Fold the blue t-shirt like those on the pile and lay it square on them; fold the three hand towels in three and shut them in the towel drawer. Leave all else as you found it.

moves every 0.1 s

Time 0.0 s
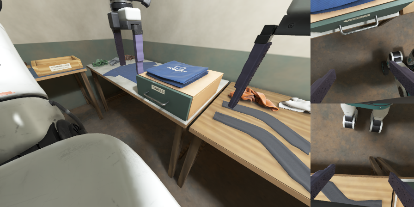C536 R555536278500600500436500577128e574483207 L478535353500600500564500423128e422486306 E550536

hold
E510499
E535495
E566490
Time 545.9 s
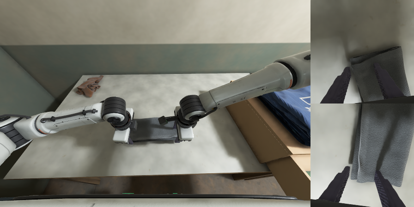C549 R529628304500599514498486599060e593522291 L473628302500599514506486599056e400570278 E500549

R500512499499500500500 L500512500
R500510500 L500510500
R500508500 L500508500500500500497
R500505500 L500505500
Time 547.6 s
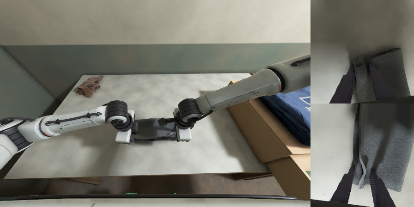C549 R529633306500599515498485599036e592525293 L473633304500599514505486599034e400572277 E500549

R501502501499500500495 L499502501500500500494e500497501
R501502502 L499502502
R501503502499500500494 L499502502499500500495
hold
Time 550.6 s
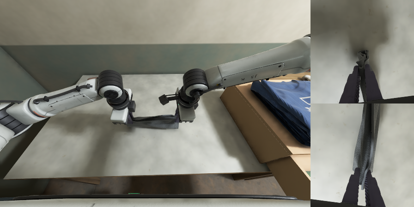C549 R529610318499598520498480598012e596512287 L472610316500598520505480598012e401561284 E500549

R500473508 L499473509502500500500
R500473507501500499500 L499473508
R500473506 L499473508501500501500
R500473505501500500500 L499473507501500501500e503480507
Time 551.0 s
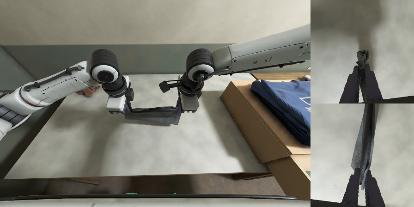C549 R529598321500598522498478598012e597507284 L472598320500598522505478597012e403555287 E500549

R500472505502501500500 L499472506502500500500e499474505
R500472504 L499472505e499471504
R500473503 L499472503e499467503
R500473503 L500472502e499466502
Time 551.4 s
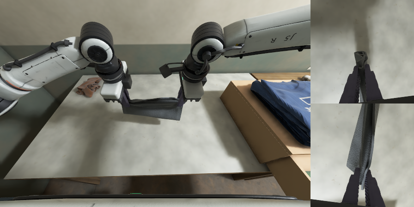C549 R529586323499597524499476597012e598502281 L472586322500597523505477597012e402542288 E500549

R500472502e500496497 L500472502e500469500
R500472501499500500500e499489493 L500472502499500500500e500469499
R500473502 L500473502e500467497
R500472502499500499500 L500472501499500500500e501464495
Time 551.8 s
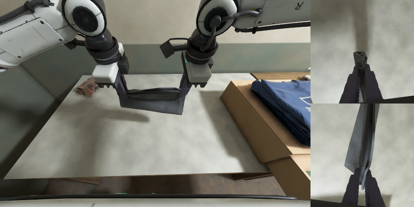C549 R529573324499597523499477597012e598497278 L472573323500597522505478597012e402528288 E500549

R500472501498500499500 L500472501e503468495
R500473500 L500473501499500500500e503473495
R500478500 L499478500e502477494
R501485500 L499484500e502485496
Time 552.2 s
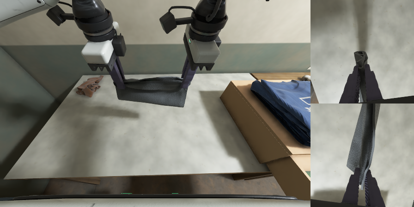C549 R529562324500598521498479598012e596494276 L472562323500598521505479598012e403515286 E500549

R501492501 L500492500
R500498501499500500500
hold
hold
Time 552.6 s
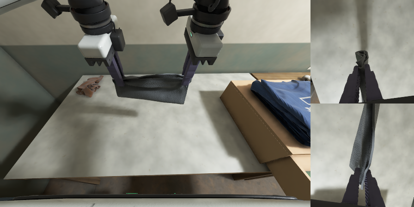C549 R529560324500598520498480598012e596493276 L472560323500598521505479598012e403514285 E500549

hold
hold
hold
hold
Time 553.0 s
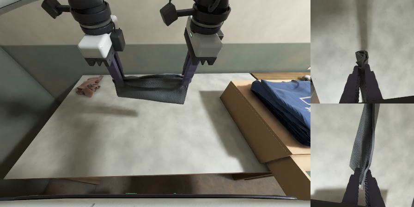C549 R529560324500598521498479598012e596493276 L472560323500598521505479598012e403514285 E500549

hold
hold
hold
hold
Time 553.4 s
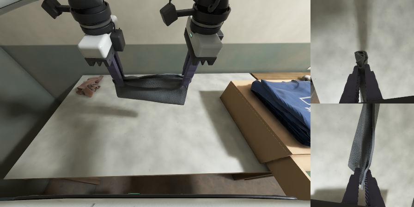C549 R529560324500598521498479598012e596493276 L472560323500598521505479598012e403514285 E500549

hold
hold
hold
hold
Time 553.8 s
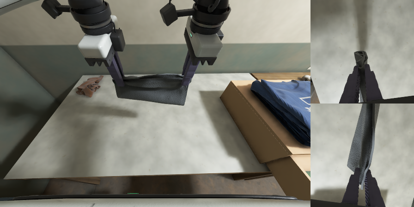C549 R529560324500598521498479598012e596493276 L472560323500598521505479598012e403514285 E500549

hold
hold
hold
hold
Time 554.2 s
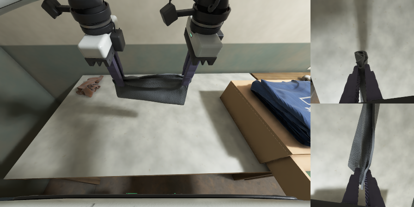C549 R529560324500598521498479598012e596493276 L472560323500598521505479598012e403514285 E500549

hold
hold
B498500503
B496500508
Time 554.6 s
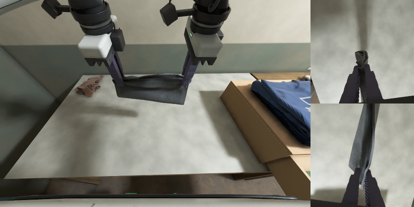C549 R529560324500598520498480598012e596493276 L472560323500598521505479598012e403514285 E500549

B492500515
B488500522
B485500528
L499499499 B482499534
